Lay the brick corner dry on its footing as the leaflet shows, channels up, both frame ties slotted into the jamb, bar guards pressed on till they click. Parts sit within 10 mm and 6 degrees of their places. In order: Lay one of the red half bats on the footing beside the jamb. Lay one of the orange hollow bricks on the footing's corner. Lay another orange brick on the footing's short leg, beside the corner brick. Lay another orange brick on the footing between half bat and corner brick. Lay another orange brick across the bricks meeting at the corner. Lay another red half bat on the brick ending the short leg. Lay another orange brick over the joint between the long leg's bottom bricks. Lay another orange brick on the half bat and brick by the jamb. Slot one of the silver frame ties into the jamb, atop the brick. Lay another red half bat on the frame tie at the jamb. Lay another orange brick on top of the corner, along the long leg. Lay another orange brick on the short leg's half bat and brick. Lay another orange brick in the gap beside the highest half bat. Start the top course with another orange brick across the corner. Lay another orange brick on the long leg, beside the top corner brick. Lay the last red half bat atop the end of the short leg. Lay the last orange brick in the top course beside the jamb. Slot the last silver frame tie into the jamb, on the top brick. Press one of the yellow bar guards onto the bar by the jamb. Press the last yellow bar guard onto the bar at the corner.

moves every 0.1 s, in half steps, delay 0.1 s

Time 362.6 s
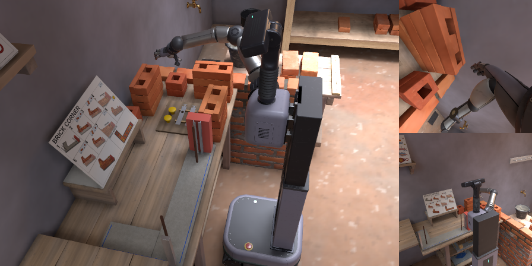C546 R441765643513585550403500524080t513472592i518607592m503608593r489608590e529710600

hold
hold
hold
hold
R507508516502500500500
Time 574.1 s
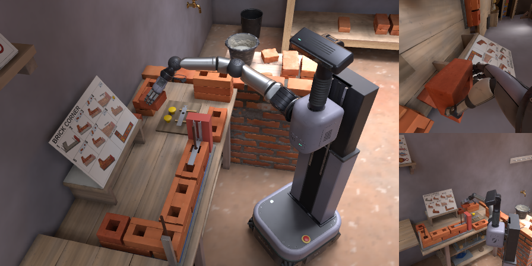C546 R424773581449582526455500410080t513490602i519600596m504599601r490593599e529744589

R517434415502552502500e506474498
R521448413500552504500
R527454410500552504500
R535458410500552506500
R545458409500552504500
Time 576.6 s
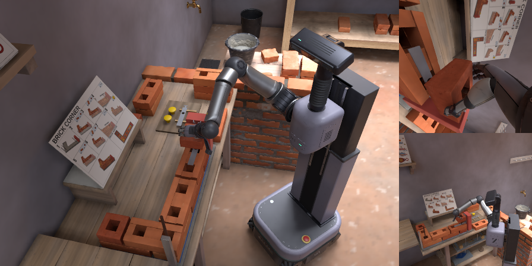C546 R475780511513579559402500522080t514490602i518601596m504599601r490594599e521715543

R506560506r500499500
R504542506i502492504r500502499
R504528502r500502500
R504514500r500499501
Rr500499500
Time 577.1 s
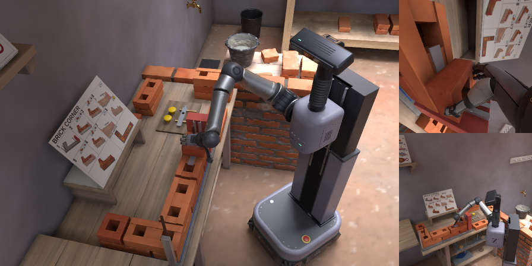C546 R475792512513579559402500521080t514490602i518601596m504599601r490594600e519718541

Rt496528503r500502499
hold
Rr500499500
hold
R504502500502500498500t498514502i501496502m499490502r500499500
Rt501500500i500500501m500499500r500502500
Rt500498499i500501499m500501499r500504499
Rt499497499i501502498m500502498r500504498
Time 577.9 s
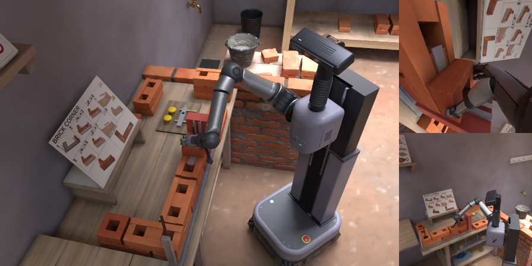C546 R475793512513579560402500522080t512489602i517604594m504600601r490595600e519718541

Rt502496498i501502497m500503497r500504497
Rt501492496i501504497m500507494r500510493
Rt500487492i501504497m500507493
Rt498490494m500504496r500508494
Rt500494495
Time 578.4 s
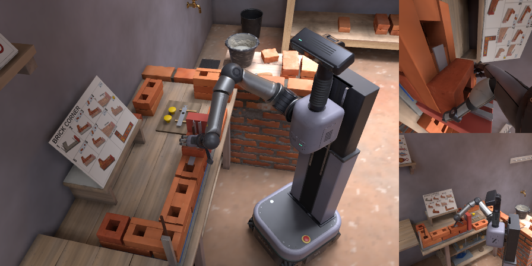C546 R475793512514579560402501522080t513476596i518609590m504608593r489605593e519718541

Rt500497497i500501500
R502484500i500499502e501498510
R502462500i500497503e507490514
R502428500e517476521
R502394498e529464522
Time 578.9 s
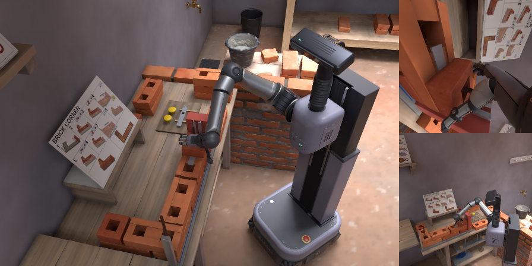C546 R475790512514579560402501522080t513472592i518608592m504608593r489608590e519717543

R498370500498502502500e535458526
R488358507496504502500t500499500e535460526
R465370520492508504500e526474529
R434398538484516505500
R405440555478522507500
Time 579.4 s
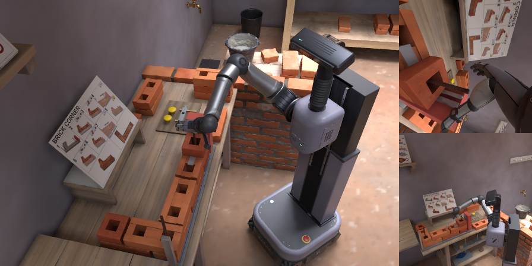C546 R472766514514581557403500524080t513471592i518607592m504608593r489608590e525711548

R385482564472526510500
R378516571471528512500
R378534573471530514500e463554512
R384544576469532518500
R390548578469532520500
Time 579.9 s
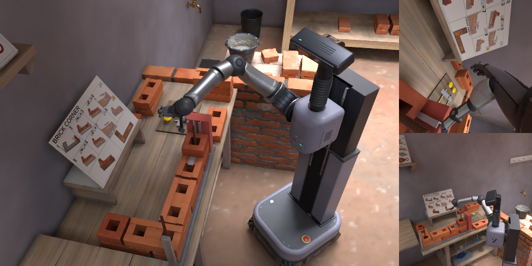C546 R450764526518591537409501542080t513471592i518607592m504608593r489608590e519719551

R402550579469534522500
R414552577469534522500
R426552576469534524500
R438552573469534526500
R452552573471534528500
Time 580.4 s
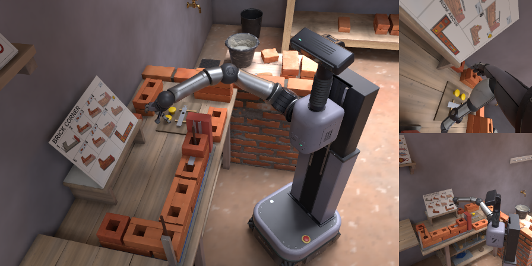C546 R431775541511599513421500562080t513471592i518607592m504608593r489608590e514729553

R466550568472534530500e495534546
R478550567474534529500e503532558
R488550565476534529500
R493546558477530525500
R497536546481524521500
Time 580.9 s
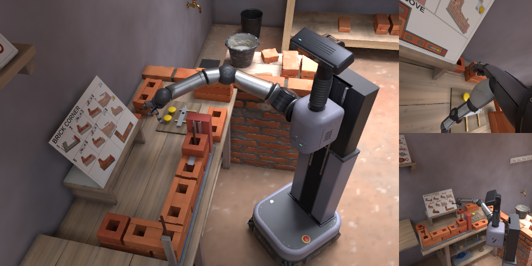C546 R424785554492600494438500579080t513471592i518607592m504608593r489608590e515735563

R500524530487518515500
R501512516
R502504506498504504500
hold
hold
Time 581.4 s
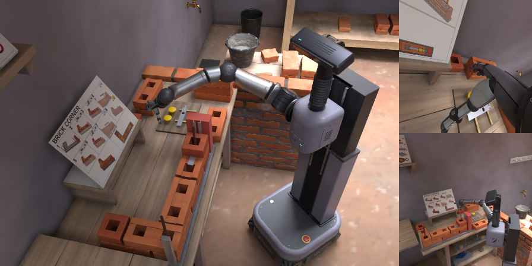C546 R423790559483598488446501584080t513471592i518607592m504608593r489608590e516736567

hold
hold
B501502494
B503505484
B505509471
B507512460
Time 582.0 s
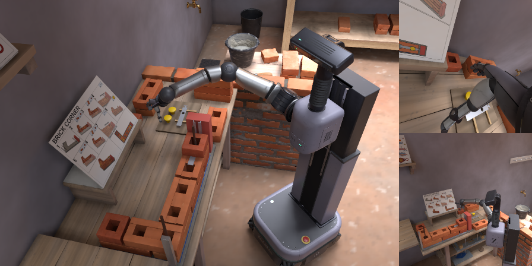C546 R425790565483598489450501586080t513471592i518607592m504608593r489608590e518736569

B509515449
B511517440
B512520432
B513522426
B514523421
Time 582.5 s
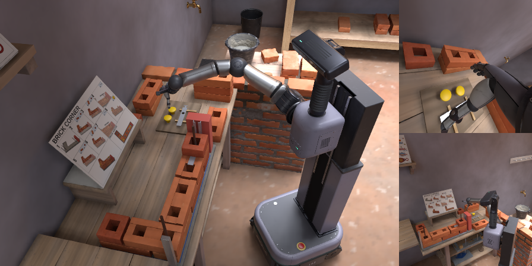C546 R440790594481598493470501595080t513471592i518607592m504608593r489608590e532736577

R502498498 B515524418
B516524417
B515524419
B514523422
B513522427
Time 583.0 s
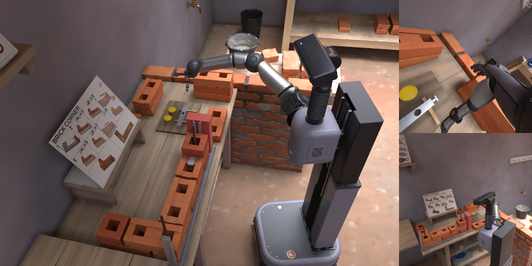C546 R469790626479598499498501600080t513471592i518607592m504608593r489608590e552736583

B513519433
B511517441
B509514450
B506512461
B504508473
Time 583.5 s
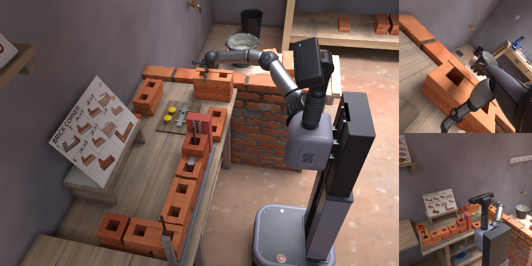C546 R493790642480598503518501598080t513471592i518607592m504608593r489608590e566736584

B502505486
hold
hold
hold
hold
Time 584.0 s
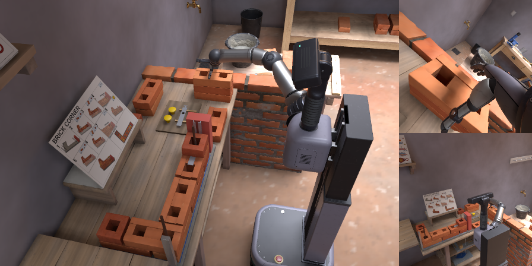C546 R497790644480598504521501598080t513471592i518607592m504608593r489608590e568736584

R502516502502502500500
R502536508502504500500
R503554510
R502554506
R502538500
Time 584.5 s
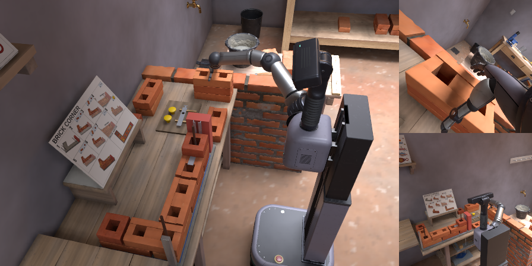C546 R497797645480598505522500598080t513471592i518607592m504608593r489608590e566738584

R502520498
hold
hold
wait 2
Rt500505503i500495504m500495504r500495504
hold
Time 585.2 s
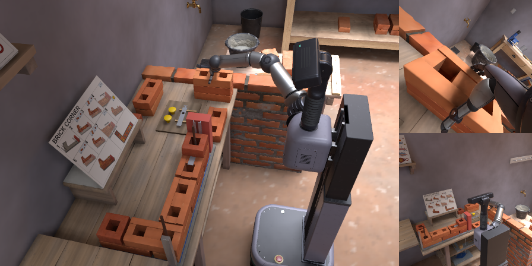C546 R497800645480598505522500597080t513471592i518607593m504608593r489608590e566739584

Rt500504503i500495504m500495504r500495504
Ri500500499m500494504r500495504
Rt500501501i500501499m500494504r500497502
Rt500502501i500501499m500499500r500500499
Rt500503502r500501499
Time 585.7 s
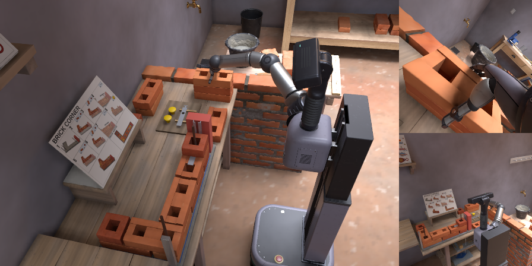C546 R497799645480598505522500597080t513478596i518605594m504602598r490603594e566739584

Rt500503502
Rt500503502
hold
Rt500502501
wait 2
Rt500499500i500499501
Rt500504501i500495502m500497501r500498501
Rt501516505i500489505m500493502r500497502
Rt502529507i499483507m500489503r500495502
Rt502528506i499483507m500489503r500495502
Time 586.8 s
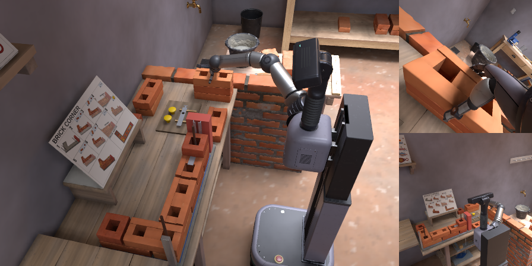C546 R497799645480598505522500597080t513487600i518602595m504601598r490603594e566739584

Rt501526505m500488503r500495502
R500498496i499483506
R500496496
R500492496i499482506m500488503
R500490496
R500486496
R500480496
R500474496
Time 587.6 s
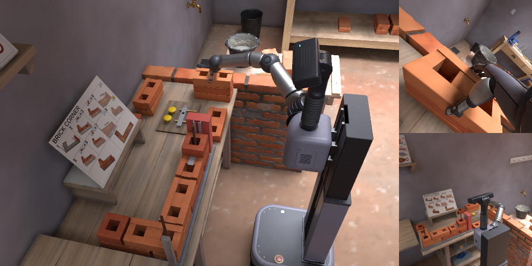C546 R497799646480598505522500598080t512490602i517601596m503600598r489601595e566739584

R500458496
R502438496
R504408494
R503378490t499524503r501496502
R501350480502496500500e511460489
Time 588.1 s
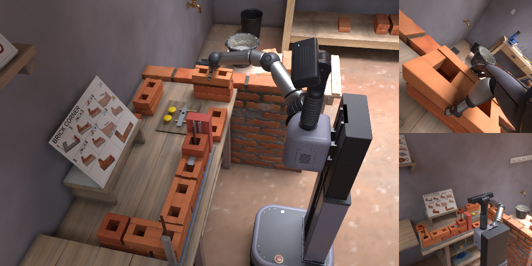C546 R496791646480598504522500597080t514489602i517600596m503599599r489600596e567735583

R494342460500492500500i501485506e511456485
R488356435500484500500e517454487
R479384405500478500500
R472414383502472500500
R467440368502468500500
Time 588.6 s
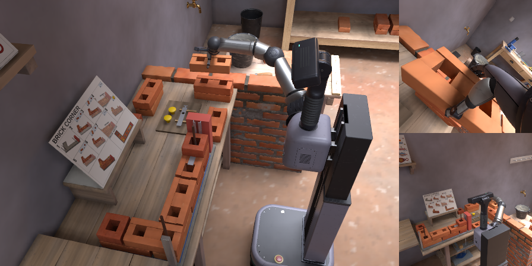C546 R494766636479598502514501599080t512489601i518599598m503598599r490599596e571726581

R464458360500466498500
R464468358500464498500
R466472356500464498500e505480490
R468472356500464500500e501482488
R470472353500464500500
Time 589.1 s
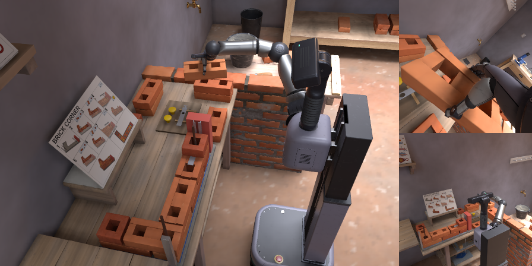C546 R485761609480598498490500600080t512489601i518599598m503598600r490599596e573721578

R474470353500464500500
R476470353500464500500t501526504i500487504r500497502
R480472351500466500500
R482472353500466500500e483476475
R486472353500466500500r500495502
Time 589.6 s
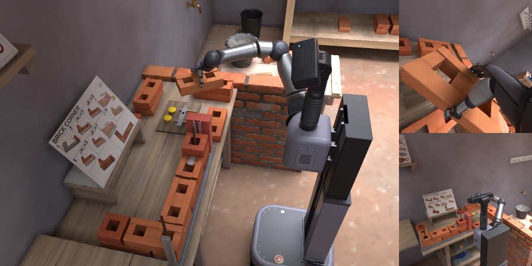C546 R479757580481598493467500594080t512489601i517599597m503598600r489599597e571715573

R490474352500466500500
R492474352500466500500
R494474352500466500500e474474461
R496472352500468500500e472476459
R498474352500468500500
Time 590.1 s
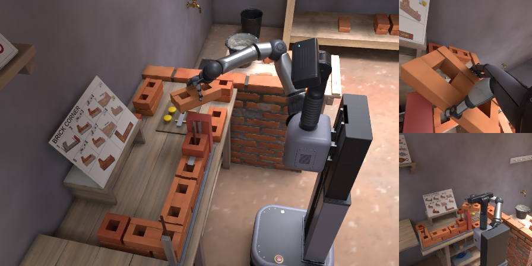C546 R476754551483598489445500584080t513488601i517598597m503598600r489599597e566710566

R502474352500468500500
R504474352500468500500
R506474351500468500500e467480446
R508474351500468500500
R510476353500468500500
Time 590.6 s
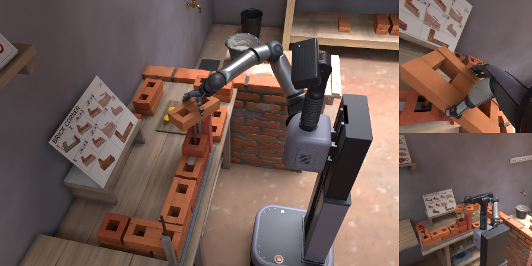C546 R476751522486598486429500570080t513488601i517598597m503598600r489599597e560705556

R512474353500470500500
R516474353500470500500e468486432
R518476353500470500500t500527504m501491502r500497501
R518476353500470500500
R520476355500470500500
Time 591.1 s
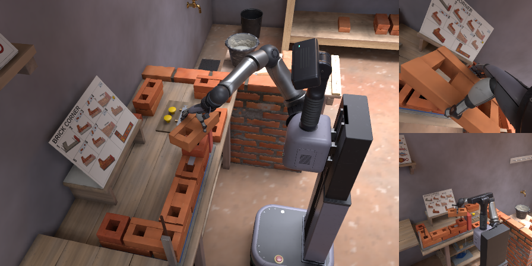C546 R478748492489598483415500553080t513488601i517598597m503598600r489599597e554702542

R522476355500470500500e472498419
R522476355500470502500e471502417
R522476355500472502500e473508415
R520482357500472502500
R522490361498472500500
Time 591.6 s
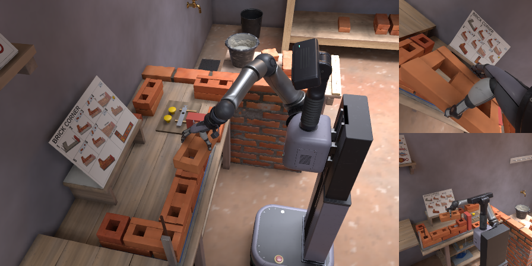C546 R481746463493598481406500535080t512488601i517598597m503598600r489599597e548703525

R520506385498476500500
R514526423
R508530464500492502500
R506520492
R504504502
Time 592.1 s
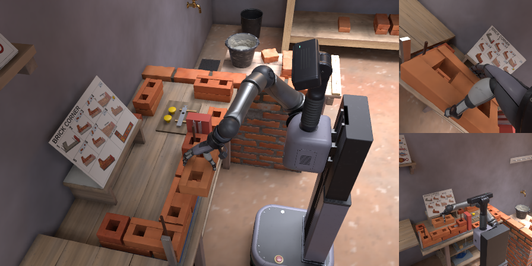C546 R483751444496598480403500523080t513488601i517598597m503598600r489599597e546705515

R506494504500500500500
R504490502
hold
hold
B501501500
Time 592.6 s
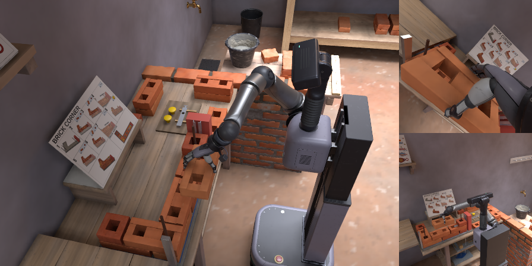C546 R483752444496598480403501523080t513488601i517598597m503598600r489599597e546705515

B505507499
Rt499528504i501488504r500498501 B513518499
B522530498
B529540498
B534547498
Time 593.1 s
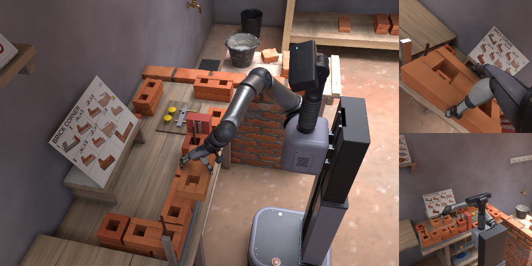C546 R476751439495598479403500523080t511488601i518598597m503598600r489600597e536705506

B536549498
Rt502527504 B534546498
B528539498
B521529498
B512516499
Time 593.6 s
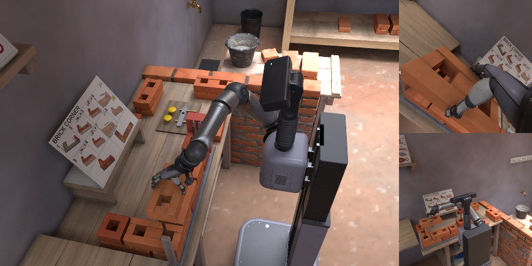C546 R453752420496598480403501524080t512489602i518599597m504598600r489600597e516705490

hold
R511486509500500502500
hold
hold
hold
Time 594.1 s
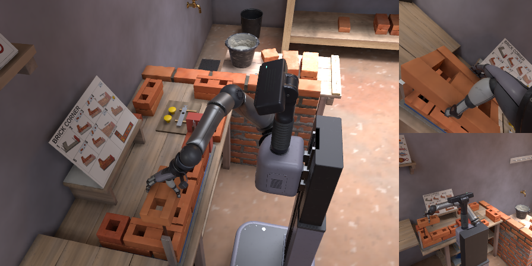C546 R452751420495598480403500524080t512489602i518599597m504598600r489600597e515705489

hold
hold
hold
R506504500504500502500
R506524498508498504500
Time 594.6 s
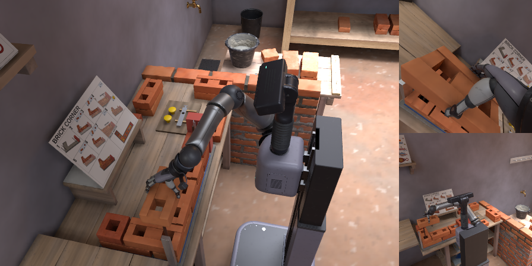C546 R451752419495598480403500524080t512489602i518599597m504598600r489600597e515705489

R506554496
R506576498e489512489
R506590500502500502500e483518489
R504598502e481520487
R504600502e481522483
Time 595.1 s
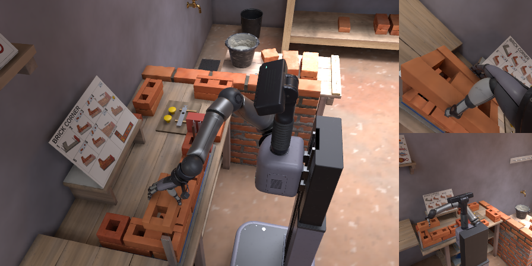C546 R451766419494598483403498523080t513489602i518599597m504598600r489600597e512708486

R506598502e481522479
R506586500e481524479
R506572498e475530483
R504554498e473532491
R504542496e476530495
